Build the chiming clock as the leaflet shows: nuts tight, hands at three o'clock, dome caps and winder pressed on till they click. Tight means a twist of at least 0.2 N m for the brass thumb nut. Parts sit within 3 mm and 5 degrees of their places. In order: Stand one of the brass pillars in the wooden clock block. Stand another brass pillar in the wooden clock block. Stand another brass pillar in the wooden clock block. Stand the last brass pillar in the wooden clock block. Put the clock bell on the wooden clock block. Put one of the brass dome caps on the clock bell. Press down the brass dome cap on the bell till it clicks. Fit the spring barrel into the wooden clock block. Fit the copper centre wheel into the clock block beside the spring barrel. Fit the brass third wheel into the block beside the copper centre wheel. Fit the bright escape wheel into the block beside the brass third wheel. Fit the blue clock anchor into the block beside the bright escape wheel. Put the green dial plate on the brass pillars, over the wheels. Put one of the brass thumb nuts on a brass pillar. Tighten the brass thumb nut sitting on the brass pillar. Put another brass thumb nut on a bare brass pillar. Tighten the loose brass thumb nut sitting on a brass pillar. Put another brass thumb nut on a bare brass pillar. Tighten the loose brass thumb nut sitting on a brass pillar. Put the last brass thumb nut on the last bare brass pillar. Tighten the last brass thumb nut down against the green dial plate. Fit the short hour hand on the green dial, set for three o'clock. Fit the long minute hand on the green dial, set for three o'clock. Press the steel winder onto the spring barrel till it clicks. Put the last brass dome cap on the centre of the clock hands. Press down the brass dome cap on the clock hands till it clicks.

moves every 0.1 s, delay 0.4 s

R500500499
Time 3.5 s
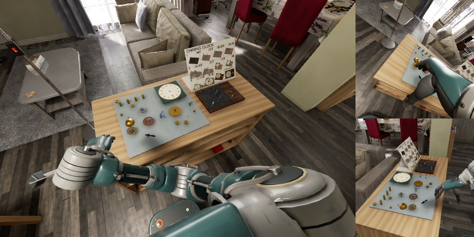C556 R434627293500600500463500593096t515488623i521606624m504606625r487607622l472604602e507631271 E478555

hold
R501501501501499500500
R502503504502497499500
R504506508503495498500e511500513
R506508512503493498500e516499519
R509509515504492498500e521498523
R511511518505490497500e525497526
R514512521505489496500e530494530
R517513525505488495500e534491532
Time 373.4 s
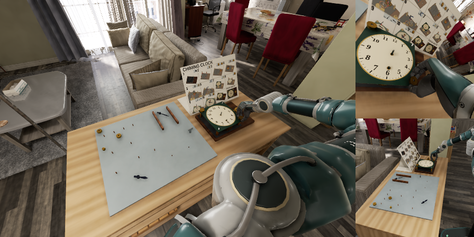C548 R590642379500600500489500599022t513527624i524563625m505565625r490541558l478541552e606552285 E451547

R497498500500487501500
Rt501500500i500501500r500500502l500500501
Rt503501500
Rt503501500i500501500m501501500r499501504l501498503
Rt503501500i500501500r500500504l500499503
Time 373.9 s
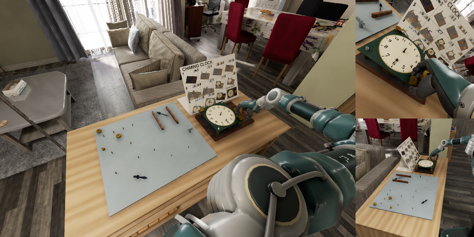C548 R590642379500600500449501586029t511523624i524567625m505569625r490541558l478541553e606567283 E451547

hold
Rr500500502l500500502
Rr500500502
Rl500500502
Rt500499500i500501500m500501500r500500502
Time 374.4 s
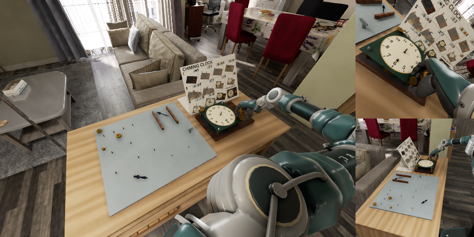C548 R589642379500600500446500584030t514524624i524569625m506570625r490541563l478540556e606568283 E451547

R497492499t500494500i500507500m500506500r500499501
R494481499
R480477497500498500500l501499501
R463481495500494500500
R450486494500492500500
R445489494500492500500
R443492494500492500500e496494514
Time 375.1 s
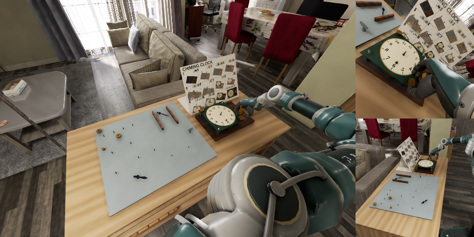C548 R588637379500600500446500584041t515519624i524575625m506575625r490540566l478540559e606566282 E451547

R443494493500491500500e495496516
R442497493500491500500e493497520
R443498493500491500500e491496524
R443499493500492500500e490497525
R443500493500492500500e488499528
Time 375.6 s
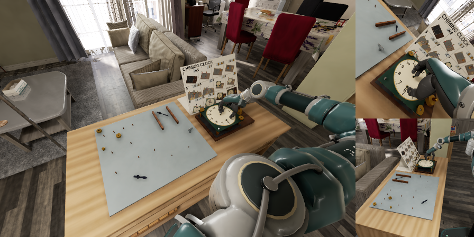C548 R563631377501600500435500576042t515518624i524576625m506576625r490540566l479539559e606559285 E451547

R442500493500491501500e486501529
R443499493500491501500e483502531
R444499493500491500500
R443500493500492500500
R443500493500492500500
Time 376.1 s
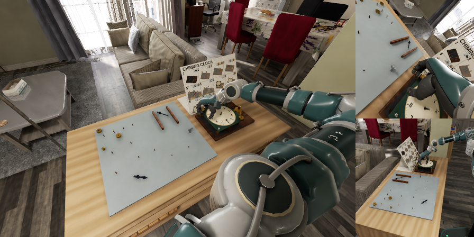C548 R534630374501600500424501565042t515518624i524576625m506576625r490540566l479539559e602557296 E451547

R443499493500491500500
R444499492501491500500
R444499492501492500500
R444499492500492501500
R443499493500491501500
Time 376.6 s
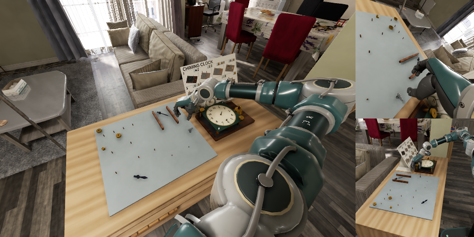C548 R505630371501600500415501553042t515518624i524576625m506576625r490540566l479539559e591558313 E451547

R444500493500491500500
R444499492501492500500e455501527
R444499492501492500500
R444499493501491501500
R445504492500491501500
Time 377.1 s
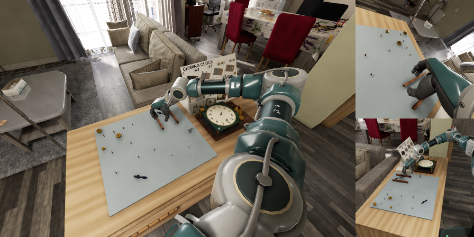C548 R476630367500600500408500539042t515518624i524576625m506576625r490540566l479539559e574560329 E451547

R445507492500492500500
R446513492500492500500
R448517493501492501500e446509508
R451522493501492501500
R453523494501493501500
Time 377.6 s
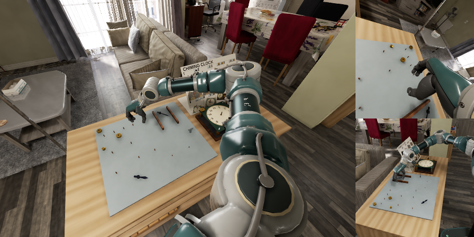C548 R448632364500600500403500525042t515518624i524576625m506576625r490540566l479539559e550561340 E451547

R464524494500495500500
R479523496500497500500
R492516498
R498507499
R500500499501500501500
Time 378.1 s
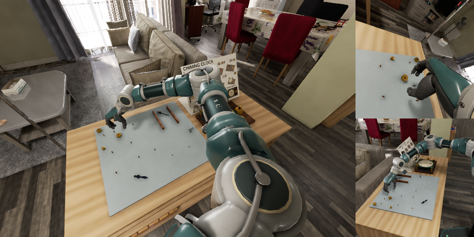C548 R422641362500600500401500511042t515518624i524576625m506576625r490540566l479539559e524566344 E451547

hold
R501500498
hold
hold
hold
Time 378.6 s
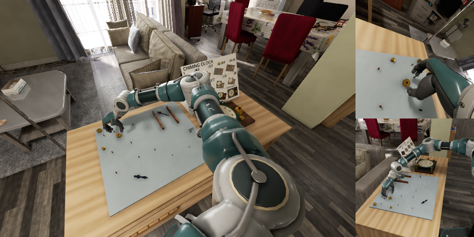C548 R418647361500600500400500510042t515518624i524576625m506576625r490540566l479539559e517570343 E451547

hold
hold
hold
R501499498
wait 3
R500506498t500504500i500496500m500496500
R500514498i500495500m500495500
R501518497t500502500i500499500m500499500
R500516498t501506499i500498500m500498499r500500499l500500499
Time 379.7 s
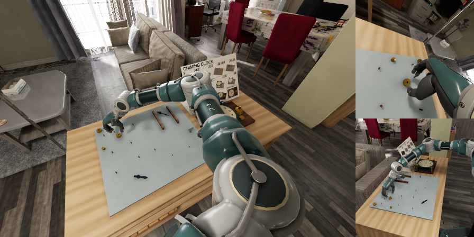C548 R419647361500600500400500510042t515518624i524576625m506576625r490540566l479539559e518570343 E451547

R500514498t500501500m500499500r499500500l500500501
R500512498t500503500i500497500m500497500l501500500e494505498
R501507498t500498500i500499500m500500501r500500501l500500501
Rt500499500
Rm500501500
